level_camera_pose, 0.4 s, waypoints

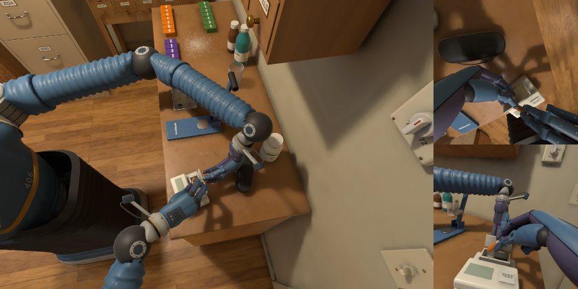R -67 667 206, 22 68 70, 87 -46 17, 7, tips 15 30 144, 24 52 143, 6 52 143, -10 36 58. L -19 682 236, -83 35 -44, -31 -94 -16, 8, tips 15 -27 144, 23 -50 142, 6 -50 142, -10 -46 137. Camera 765, 1 88 47, 100 -1 0
R483667301522568570587454517007t500500500i500500500m500500500r500500500 L495671309417535456469406484008t500500500i500500500m500500500r500500500

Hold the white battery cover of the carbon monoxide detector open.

R483673303521569570588456517000t501508500i499497498m500495497 L495671309417536456468407484000t501486500i499503499m500502499
